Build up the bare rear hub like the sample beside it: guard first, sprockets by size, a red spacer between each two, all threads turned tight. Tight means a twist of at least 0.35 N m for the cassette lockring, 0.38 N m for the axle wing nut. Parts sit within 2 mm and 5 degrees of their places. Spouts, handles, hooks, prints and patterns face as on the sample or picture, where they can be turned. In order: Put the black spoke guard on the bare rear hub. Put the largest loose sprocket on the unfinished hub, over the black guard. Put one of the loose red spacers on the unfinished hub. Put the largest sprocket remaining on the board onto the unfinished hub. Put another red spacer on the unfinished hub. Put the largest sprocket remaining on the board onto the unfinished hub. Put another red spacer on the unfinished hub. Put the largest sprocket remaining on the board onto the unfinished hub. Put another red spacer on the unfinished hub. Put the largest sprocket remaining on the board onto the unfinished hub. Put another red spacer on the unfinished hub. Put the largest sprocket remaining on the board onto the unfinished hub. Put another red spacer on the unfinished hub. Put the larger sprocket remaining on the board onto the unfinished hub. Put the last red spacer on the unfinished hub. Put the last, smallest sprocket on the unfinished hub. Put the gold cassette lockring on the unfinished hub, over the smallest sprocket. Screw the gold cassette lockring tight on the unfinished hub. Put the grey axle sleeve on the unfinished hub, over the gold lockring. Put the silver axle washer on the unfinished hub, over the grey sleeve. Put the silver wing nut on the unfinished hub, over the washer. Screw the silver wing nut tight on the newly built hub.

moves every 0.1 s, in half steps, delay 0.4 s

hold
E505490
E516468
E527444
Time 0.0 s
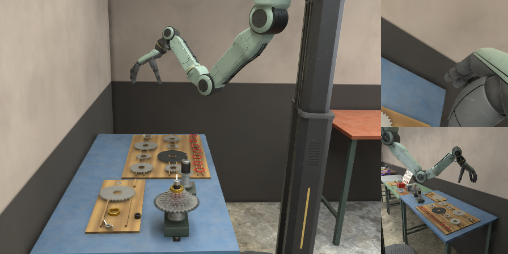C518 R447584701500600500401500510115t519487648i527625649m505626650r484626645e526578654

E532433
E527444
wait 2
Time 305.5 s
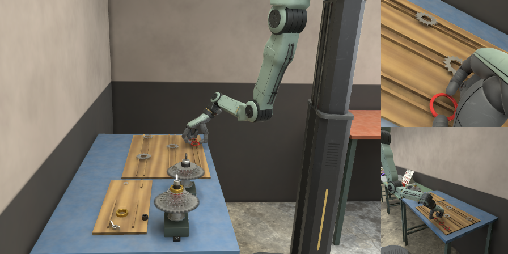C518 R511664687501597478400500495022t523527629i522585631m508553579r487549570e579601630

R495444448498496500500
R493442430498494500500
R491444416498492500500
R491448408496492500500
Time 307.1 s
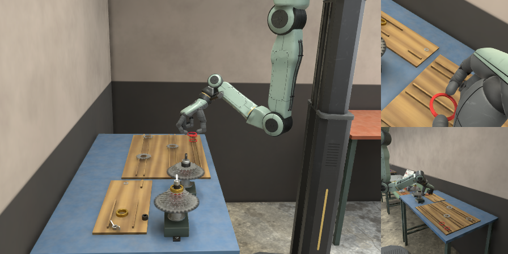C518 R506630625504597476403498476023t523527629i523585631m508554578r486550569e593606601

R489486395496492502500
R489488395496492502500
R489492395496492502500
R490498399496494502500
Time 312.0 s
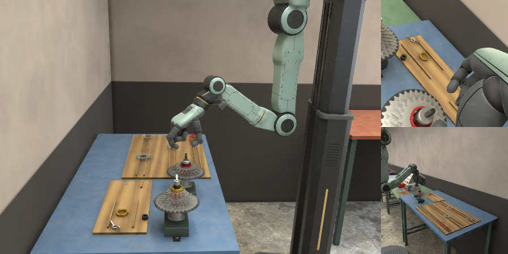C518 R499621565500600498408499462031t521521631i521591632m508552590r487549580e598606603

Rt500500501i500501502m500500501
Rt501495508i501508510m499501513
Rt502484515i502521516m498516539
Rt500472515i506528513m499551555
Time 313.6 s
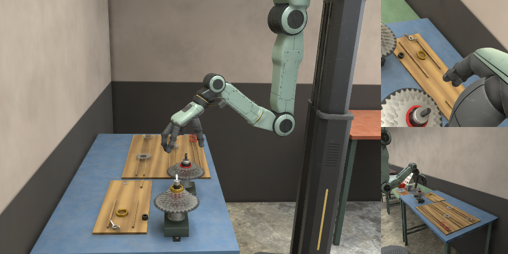C518 R498621566500600500408500462115t520487647i530622650m508626650r487549580e596606603

R478494538500502500500t500511501i500494500m500493500
R466498558500506500500t500512501i500491500m500490500
R457504571500508500500t499510500i500490500m500489500
R452510579500510500500t499509500i500490500m500489500
R448514584500512500500t500503500i500497500m500490500
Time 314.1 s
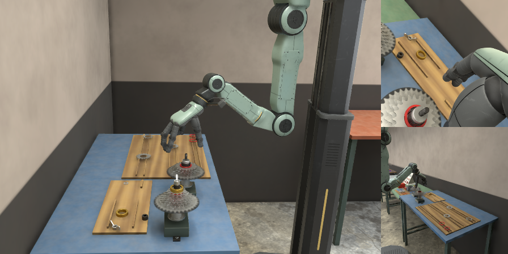C518 R497620569500600500408500462111t520492649i530621650m508624650r487549580e594606602

R448518586500512502500t500503500i500497500m500495500
R450520585500512502500i500500499m500499500
R450524583502514500500t500515500i500493500m500495499r500500498
R450526583502514502500t500500499i501500500m500499500r500500501
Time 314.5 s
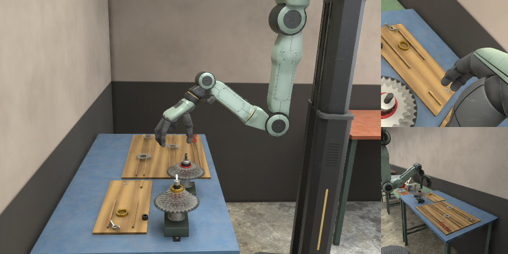C518 R488621582500600499406500467087t519504649i530609650m508612650r487549580e590606602

R452530581502514502500t500502500i500497500m500497500r500500501
R452534579500514502500t500493500i500501500m500501501r500500501
R452536579500514502500m500501500
R452538579502514500500
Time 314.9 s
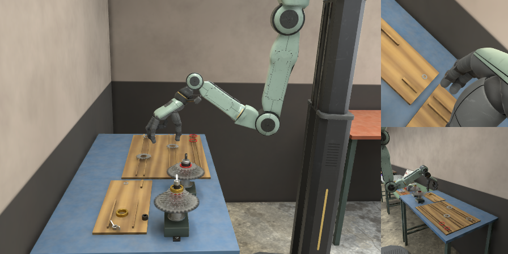C518 R476626604500600499403500477072t519513649i530604650m508604650r487549579e580606604

R452542577502512500500
R453546575502512502500
R457552573500512502500
R459556569500510502500
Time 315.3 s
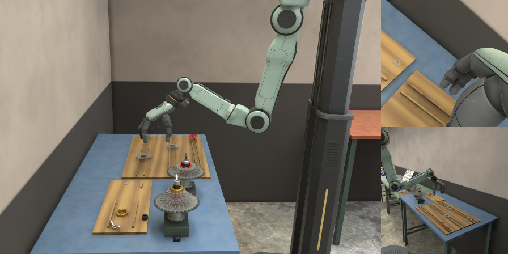C518 R466633620500600498401499486078t519508649i531605650m508605650r487549580e573604607

R464558560502508502500
R471560547502506502500
R481554528502504502500
R491542513
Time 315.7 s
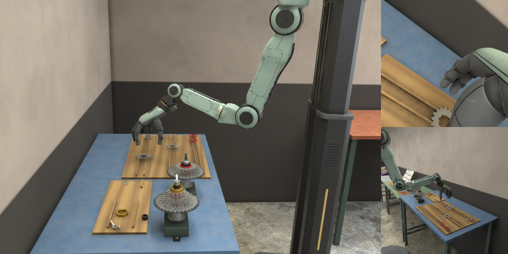C518 R456644637500600497400500495079t519507649i531605650m508605650r487549580e564602613

R496524502
hold
hold
hold
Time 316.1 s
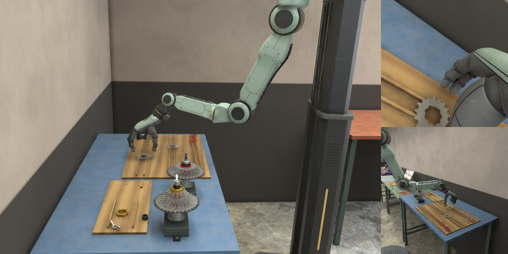C518 R449656648500600497400500500079t519507649i531605650m508606650r487549580e558599618

R500512498
R500522500
R500524500
R500520500
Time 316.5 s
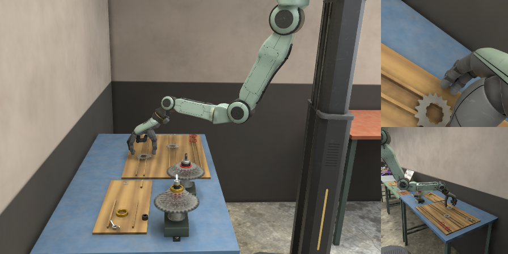C518 R449659649499600498400499500079t519507649i531605650m508605650r487549580e557599618

hold
hold
Rt500503500i500498500m500497500r500500499
Rt500509500i500495500m500494500r500500496
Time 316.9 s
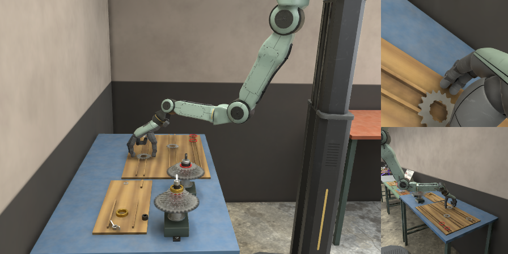C518 R449663649499600498400499500079t519507649i531605650m508605650r487549580e557599618

Rt500510500
Rt500508500m500495500r500500496
Rt500506500i500497500m500496500r500500497
R498500500i500497500r500500497
